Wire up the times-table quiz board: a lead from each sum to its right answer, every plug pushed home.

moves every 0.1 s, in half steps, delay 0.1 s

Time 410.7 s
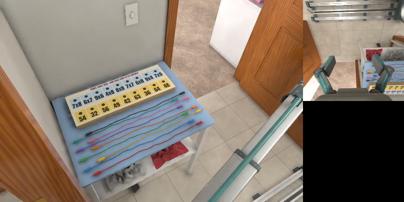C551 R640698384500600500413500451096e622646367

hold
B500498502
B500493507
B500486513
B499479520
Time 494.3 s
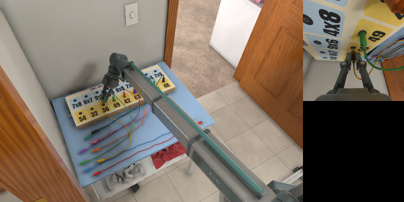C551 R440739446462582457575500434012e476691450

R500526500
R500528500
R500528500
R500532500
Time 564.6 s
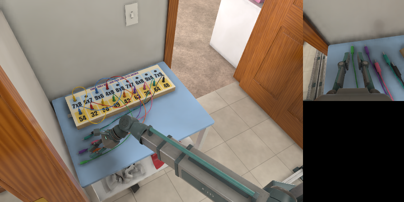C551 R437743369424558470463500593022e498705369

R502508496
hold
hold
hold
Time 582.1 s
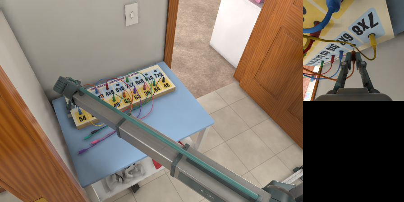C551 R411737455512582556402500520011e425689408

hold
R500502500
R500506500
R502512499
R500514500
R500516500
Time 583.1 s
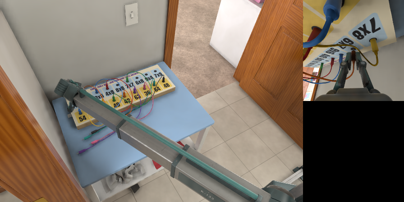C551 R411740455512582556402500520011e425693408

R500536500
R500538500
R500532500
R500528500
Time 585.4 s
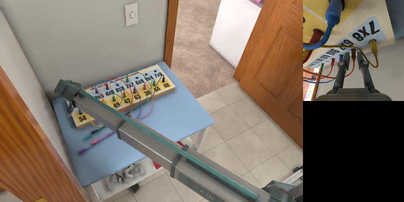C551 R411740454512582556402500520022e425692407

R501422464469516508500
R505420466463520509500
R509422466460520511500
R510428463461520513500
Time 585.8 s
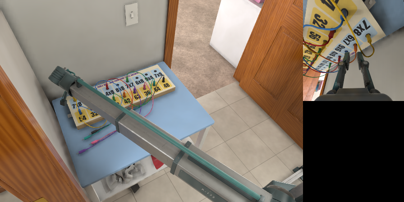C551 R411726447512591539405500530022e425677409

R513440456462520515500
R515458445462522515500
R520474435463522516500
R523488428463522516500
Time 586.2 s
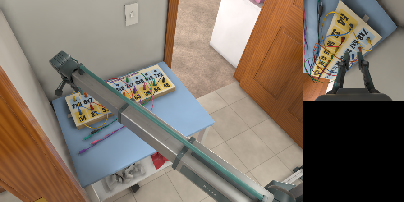C551 R414716439507599515409500542022e429663415

R524494426464520518500
R524498423465520520500
R524500423466520521500
R524502423466522521500
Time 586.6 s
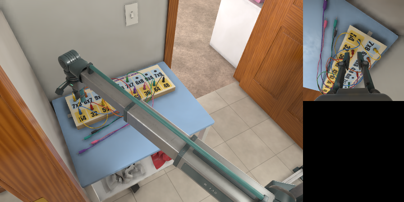C551 R417715427497600496415500552022e438660414

R524508426467522523500
R523518428468522525500
R523530431468520525500
R522540434469520527500
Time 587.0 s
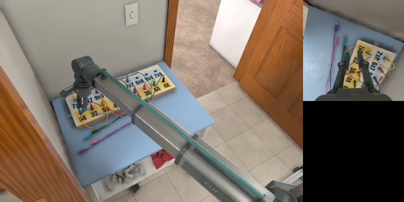C551 R422716412479595476424499565022e451664410

R523546436469520527500
R524546437471522528500
R524548437472522530500
R522548438473522532500
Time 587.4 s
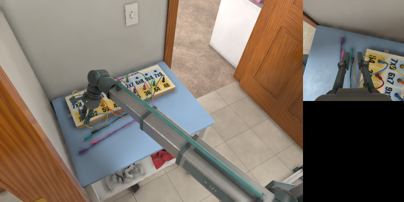C551 R426724401460584464433500574022e465675405

R522552438475520532500
R522554441475520532500
R519558448479520530500
R515560460481518526500
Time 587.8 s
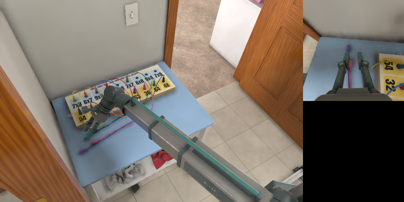C551 R429734390440568458442500582022e480691397

R511558469487514520500
R509552477
R506538484496502505500
hold
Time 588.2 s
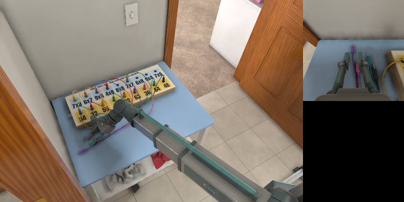C551 R431744384430558458449500586022e488706391

hold
hold
hold
R487508491
R472516482
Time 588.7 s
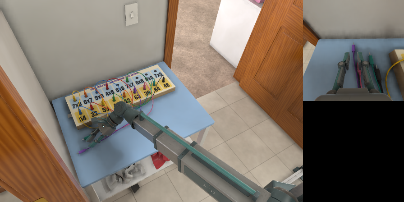C551 R432745384430557458449500586022e489708390

R457526473
R453532471
R463530476
R477524486
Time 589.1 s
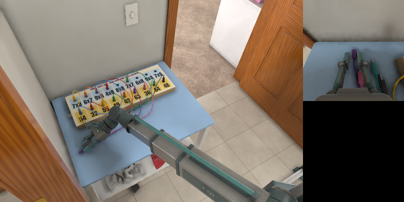C551 R425750379430557458448500586022e483711387

R490518492
R496514498
hold
hold
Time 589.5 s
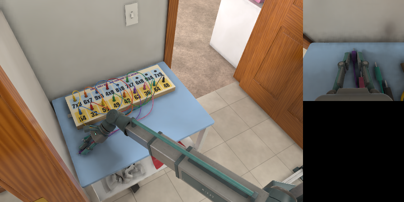C551 R422753378430557458448500586022e481715386

hold
R501502502500500500478
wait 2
R500502500
hold
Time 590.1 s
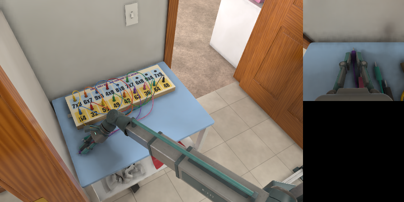C551 R423753378430557458449500586013e481715386

hold
hold
hold
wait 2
R500480500501500497500
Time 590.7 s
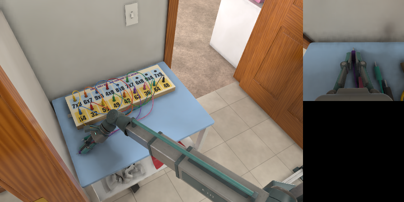C551 R423753378430557458449500586011e481715386

R502456503504500495500
R513424520507502488500
R524406537511504484500
R533396552512504478500
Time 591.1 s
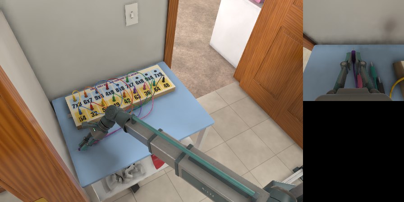C551 R424745380432561460449500586011e481708386

R537394557514504477500
R538394559514504474500
R539396561514506474500
R543404567514506474500
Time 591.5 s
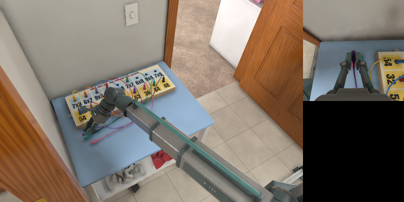C551 R430726390441574467451500587011e482686391

R548416576514506474500
R553436587514504474500
R559456596513504473500
R563470602512504474500
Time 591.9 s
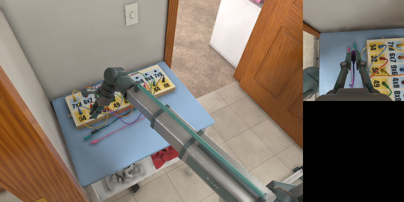C551 R438713402451584475454500589011e483667398

R566476603512504474500
R567478605514504474500
R566478603514504474500
R566478603513506473500
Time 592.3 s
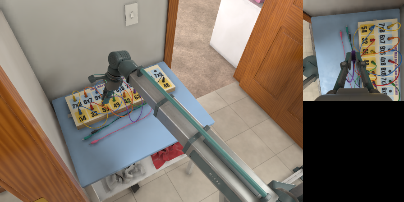C551 R451707422466593484457500590011e486659411

R567478605512506474500
R567482605512506474500
R567486605512504474500
R567492605513504473500
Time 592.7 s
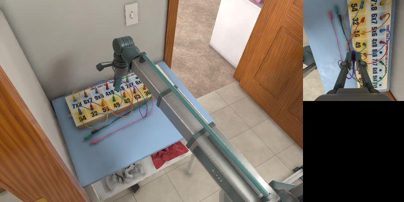C551 R463704440481598491460500592011e488653424

R568496606513504473500
R568500606512504474500
R568502606512504474500
R568504606512504474500
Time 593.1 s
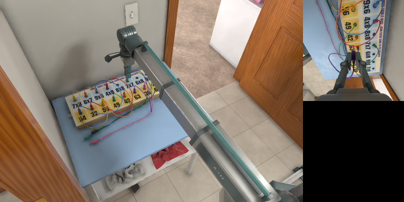C551 R475703459497600498462500592011e490650438

R568504606511504472500
R568504606511506472500
R568504606511506472500
R567504605511504472500
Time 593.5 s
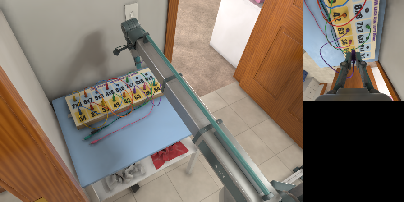C551 R487704478514599504465501594011e492651452

R568504606511504472500
R568506606511504472500
R566514603511504472500
R559538593512504471500
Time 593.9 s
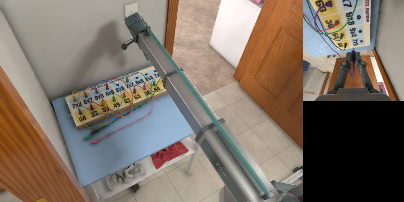C551 R499705497530595510468501595011e493653467

R548568576511504469500
R531598552511504469500
R517612530511504472500
R506612510508504479500
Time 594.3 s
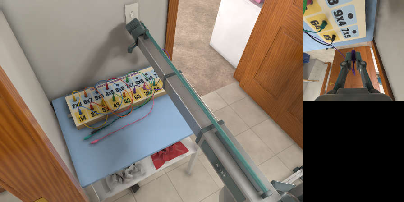C551 R507717509547587514470501595011e493666479

R501600502505502485500
R500580500
R500558500
R500534500
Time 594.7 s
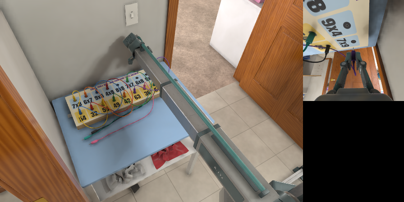C551 R508734510555582516472501596011e488685479

hold
hold
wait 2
R498504501
R498508501
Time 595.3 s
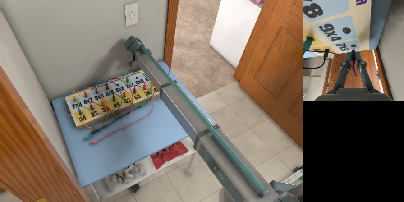C551 R508737510555582516472500596011e488689479

R498512501
R500514500
R500518500
R500522500
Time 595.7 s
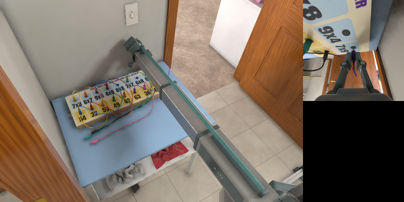C551 R508739510555582516472500596011e488691479

R500526500
R500530500
R500532500
R500534500
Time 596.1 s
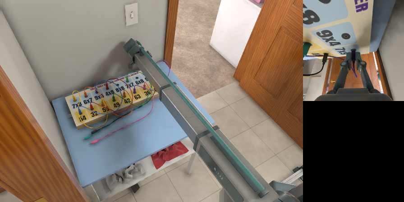C551 R508741510555582517472500596011e488694479

R500530500
R500526500
R500514500
R500502500
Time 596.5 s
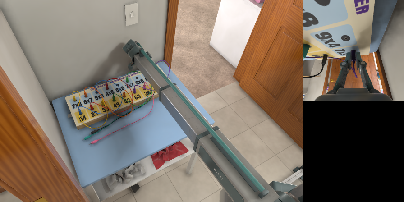C551 R508742510556581517471499596011e487695479

R500498500
R500496500
hold
hold
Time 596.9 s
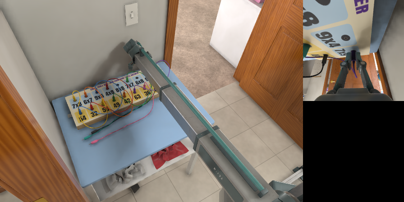C551 R508742510555582516472500596011e488694479

R500496500500500500510
hold
hold
hold
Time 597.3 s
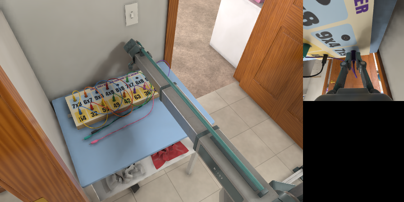C551 R508742510555582516472500596014e488694479

hold
hold
R493492497
R484472494
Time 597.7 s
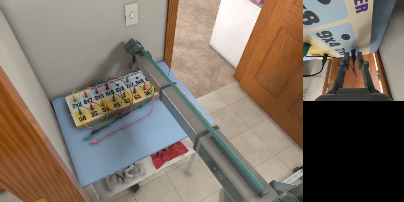C551 R508741510555582516472500596022e488693479

R472446482498500508500
R464422466494498520500
R461408446491496530500
R460404433488494536500
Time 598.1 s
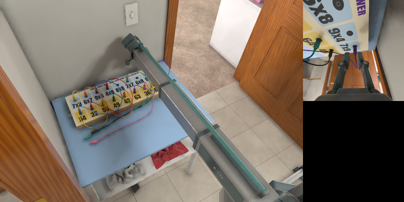C551 R503731506549586515471500596022e486685477

R457414421487492539500
R455432410485492540500
R448454400485492540500
R444474393486494537500
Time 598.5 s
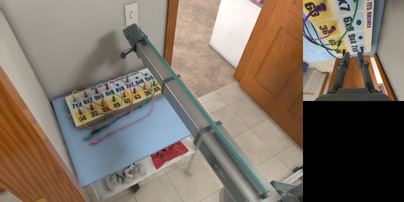C551 R495717492527596509467500594022e491666467

R442488390486494537500
R443496389485494536500
R443498389483494537500
R443498389483494537500
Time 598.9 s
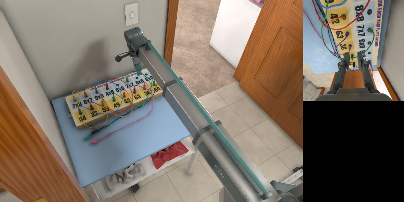C551 R484715473504600502463500593022e494661452

R443500389484494539500
R443502389484494539500
R443510389481494538500
R443520392481492538500
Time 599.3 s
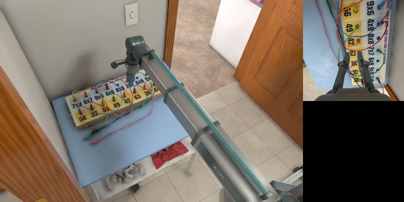C551 R475715456484599494460500592022e497661438

R445530395481492538500
R446538397482494535500
R448544396480494536500
R446546397480494536500
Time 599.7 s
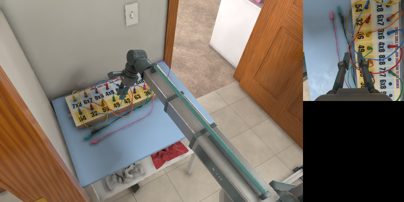C551 R464720434461590481456500590022e500669426

R447548398480494536500
R447546398480494536500
R450550399480494536500
R451554401479492535500
